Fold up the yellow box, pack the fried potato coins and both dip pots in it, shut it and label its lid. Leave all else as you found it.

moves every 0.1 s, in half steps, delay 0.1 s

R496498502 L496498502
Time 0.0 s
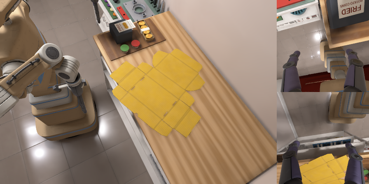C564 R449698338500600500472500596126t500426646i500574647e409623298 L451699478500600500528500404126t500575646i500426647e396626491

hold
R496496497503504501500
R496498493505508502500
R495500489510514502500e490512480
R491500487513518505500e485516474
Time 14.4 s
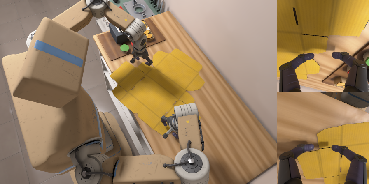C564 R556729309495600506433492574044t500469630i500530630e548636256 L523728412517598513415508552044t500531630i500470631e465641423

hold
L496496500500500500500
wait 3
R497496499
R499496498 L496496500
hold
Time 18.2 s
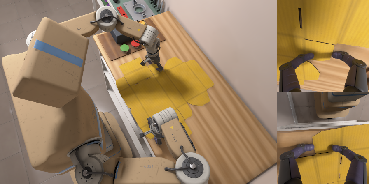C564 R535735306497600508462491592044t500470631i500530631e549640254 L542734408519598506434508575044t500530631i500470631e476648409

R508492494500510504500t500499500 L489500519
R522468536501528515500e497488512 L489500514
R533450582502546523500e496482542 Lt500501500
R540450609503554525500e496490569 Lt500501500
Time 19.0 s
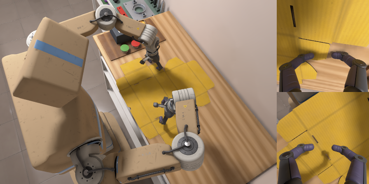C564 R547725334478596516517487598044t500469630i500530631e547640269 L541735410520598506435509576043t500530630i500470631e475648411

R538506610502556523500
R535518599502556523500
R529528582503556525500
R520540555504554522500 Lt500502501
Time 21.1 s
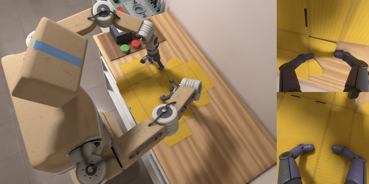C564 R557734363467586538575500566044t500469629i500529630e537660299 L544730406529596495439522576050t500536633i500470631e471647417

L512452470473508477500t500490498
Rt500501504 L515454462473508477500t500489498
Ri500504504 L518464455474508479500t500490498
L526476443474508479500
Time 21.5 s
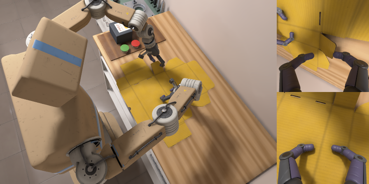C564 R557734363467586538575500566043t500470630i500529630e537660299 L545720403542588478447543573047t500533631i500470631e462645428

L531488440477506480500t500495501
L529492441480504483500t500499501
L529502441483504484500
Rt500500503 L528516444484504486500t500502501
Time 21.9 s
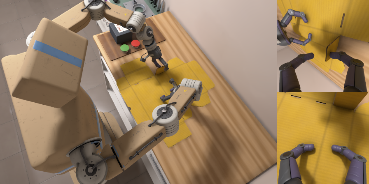C564 R557734363467586538575500566043t500470630i500530631e537660299 L551717391552577463458561567039t500525631i500470631e461651430

L526528449488502488500t500503501
Ri500504504 L520538459493502495500t500504501
Ri500505503 L514536469496500497500t500504500
L507522483t500503500
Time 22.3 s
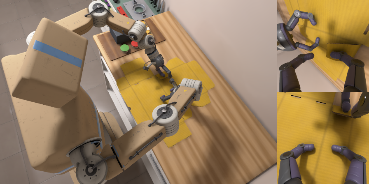C564 R557734363467586538575500566043t500470630i500529631e537660299 L557722381556570456463569562041t500528632i500470631e465659427

L497496495t500502500
Rt500499502 L484470499t500502501e488476512
R496512497 L462450503504500503500
R496498497 L426444512509500513500t500502500
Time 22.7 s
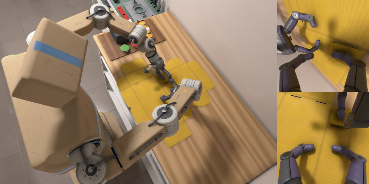C564 R557734363467586538575500566043t500470630i500530631e537660299 L556723379557569456464569562044t500531632i500470631e465660427

R484486490498500501500 L397452521515500522500t500500499
R456478475e541484433 L383462535519502524500
R431470460t500500499i500501500 L377474549519502526500t500499499
R420470450t500500498i500497498 L374488561520500528500t500499499
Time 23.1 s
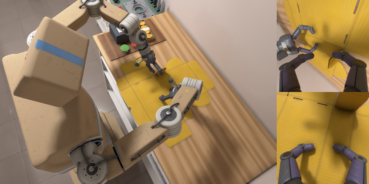C564 R554732362466587537576501565048t500469632i500534633e541658293 L539714384549579462456559568045t500531631i500470631e456648435

R415482448i500496497 L375504559519500529500
R414492451 L375520530519500529500e464470513
R417498454 L379532494519500529500
R423506455e507518454 L396540460521500530500
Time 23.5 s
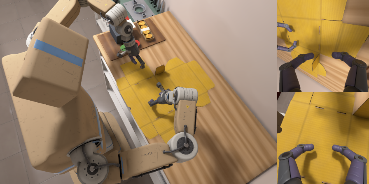C564 R538728352468587538576500565045t500469630i500531631e549660273 L513715394533590473447541574044t500531630i500470631e444640441

R433514459 L417550445521502530500
R449524469501500502500 L441562448520502528500
R468530480 L460566464517500525500
R484530490 L479558479513500518500
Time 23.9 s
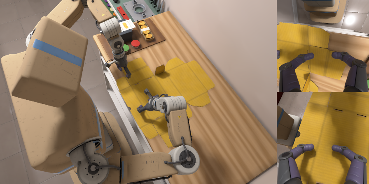C564 R524731344468587538576500565044t500469630i500530630e550665264 L495725385515598487441520579044t500531630i500470631e453639434

R492524497500498500500 L489544492508500512500
R497518499 L494522496
L497506499
Ri500500502 L500500500
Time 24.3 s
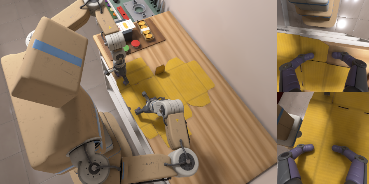C564 R523734344467586539576499566044t500469628i500530629e550667264 L492735383505600493440509579044t500530630i500470631e462643428

Rt500501503i500500503
L503500496
Rt500501504i500500504 L509500482
L515498472
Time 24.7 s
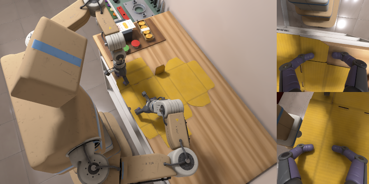C564 R523734344467586538575500566045t500469628i500530629e550667264 L492735383505600493440508580044t500530629i500470631e462643428

Rt500501504i500500504 L511498477
Rt500502504 L505494488496500497500
R496516497i500501504 L503484492487500491500
L501470493479500484500t500496500
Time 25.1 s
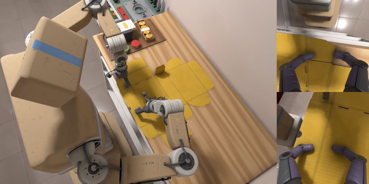C564 R523734344467586538575500566044t500469629i500530630e550667264 L494734379505600493440508580048t500534630i500470631e464643425

L501460493474500479500t500494499
L503454488472500478500t500492499
L508452480469500477500t500491498e435506550
L512452474470500479500t500490497
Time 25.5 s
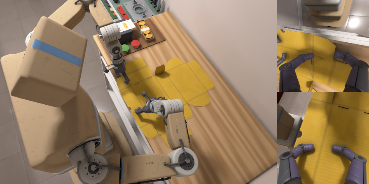C564 R523734344467586538575500566044t500469630i500530630e550667263 L494727378519595476443531576050t500537632i500470631e454644436

L516454465472500478500t500488497
L523460455472500478500t500486497
L530474443472500478500t500488499
L535488439475500481500t500495503
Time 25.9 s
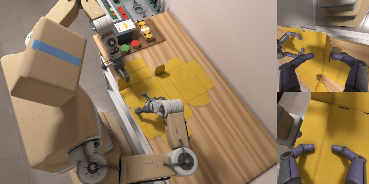C564 R523734343467586538576499566043t500470630i500530630e550667263 L497717372531586459449551569037t500524625i500470631e444645442

Ri500501503 L534500441479500484500t500503506
Rt500500503 L532502442480500486500t500503504
Ri500502503 L528512444481498485500t500504503
L524526448485500487500t500505502e522548487
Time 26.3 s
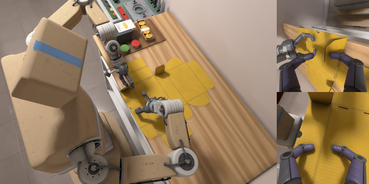C564 R523734344467586538575500566043t500470630i500530630e550667264 L504718361538577449454564561037t500524629i500470631e447653442

L519538457t500505501
L515536471496500497500t500504500
Rt500499503 L507522483t500503500
L503500496t500502500
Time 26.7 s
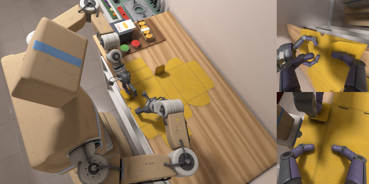C564 R523734344467586538575499566043t500470630i500530630e550667264 L509725352542571444457570557043t500530631i500470631e452662438

L507472510t500503500
R497514499i500503503 L515450531503498501500
R497500499 L528442571512496510500
R503484501 L536450605522494518500t500499500
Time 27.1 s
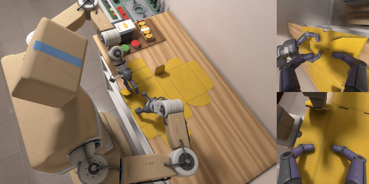C564 R523734343467586538575500566043t500470630i500530631e550667264 L511719356542572445456569558046t500532631i500470631e451658439

R519472511t500498502 L527460632528494524500e488420497
R535468521t500499499i500500499 L508474643529494524500e483432497
R546476526t500500498i500498498 L488492648529494524500e480452501
R550486529t500501498 L477512645529494524500e487468500
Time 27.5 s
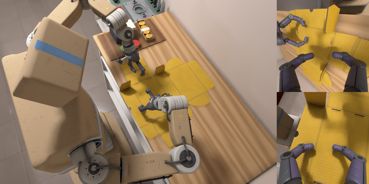C564 R528729346467587538575500566046t500469632i500532633e550664266 L515713384532586461445550566045t500531631i500470631e448644440

R552500528 L474532638528494526500e503478492
R543512524t500500499i500499499 L477550618530494525500e522494485
R529524515 L483572584530494525500e545510474
R514528506 L489580550529494524500
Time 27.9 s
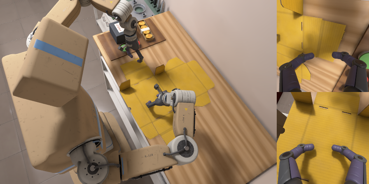C564 R537730352467586538575500566044t500470631i500530631e549662272 L511719408519595477436530571045t500531631i500470631e447639439

R504528500 L494572523524494517500
R498524496 L497554508516496510500
R497518495i500501501 L498528501
L498508501504500503500
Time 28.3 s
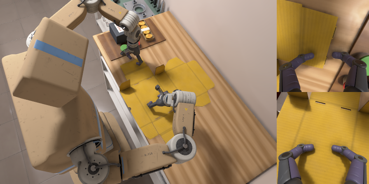C564 R539734353467586538575499566044t500469629i500530629e548664274 L510734416507600493431510571044t500531631i500470631e456644434

Rt500500502
L499500498500500500500
Rt500500503i500501503
hold
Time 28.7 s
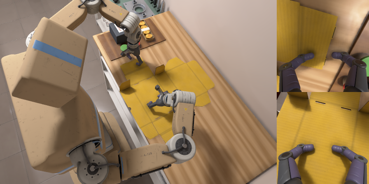C564 R539734353467586538575499566044t500469628i500530629e548664274 L510735416506600494431509572044t500530630i500470631e457644433

L503500492
Rt500500503i500501503 L512500479t500501500
Ri500501504 L516500470
Rt500500504 L512500474
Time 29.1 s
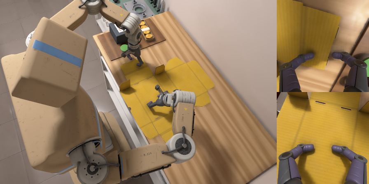C564 R539734353467586538575500566044t500469629i500530629e548664274 L511735414506600494431508572045t500531630i500470631e458645432

L505496487496502497500t500499501
Ri500502504 L501484493488502490500
L499472494480500481500t500496500
L499462494475500477500t500494499
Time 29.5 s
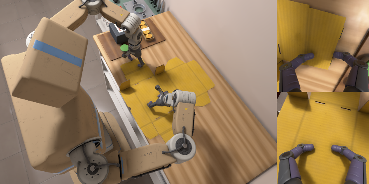C564 R539734353467586538575500566043t500469630i500529630e548664274 L512733412510599490432514572048t500535631i500470631e458645432

L502458490474500475500
Ri500503503 L504454485474500475500t500493498
Rt500501503 L508452480472500476500t500492498
L510456475475500477500t500490497
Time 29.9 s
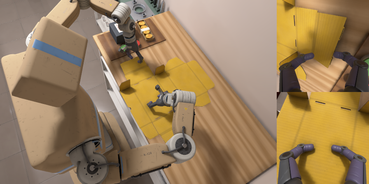C564 R539734353467586538575500566043t500469630i500529630e548664274 L512725411526593474436537567049t500535631i500470631e445646442

Ri500504504 L513460471476500478500
L515466468480500481500t500490498
L517472467488500488500e491502504
R498518496t500500503 L519474466498500496500t500497502e515482490
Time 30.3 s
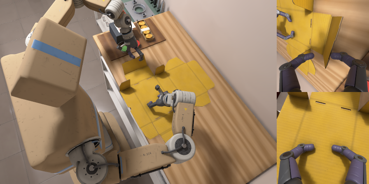C564 R539734353467586538575499566043t500470630i500530630e548664274 L514718407537585462441553561039t500526627i500470631e436648446

L519470462504502503500e534472479
L520460459504502505500t500501503e536472478
L519452462504500505500t500504502
Rt500500503 L518450464t500505501
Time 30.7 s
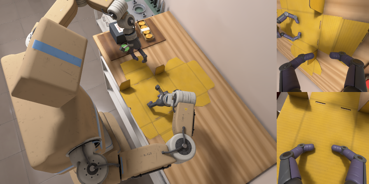C564 R539734353467586538575500566043t500470630i500530631e548664274 L519711400535586463441551562039t500525630i500470631e441643443

Ri500504503 L519452462t500505500
L519454462
R497508490498494496500 L515456471
R495474471497472486500t500499503i500505503 L500454496504500505500
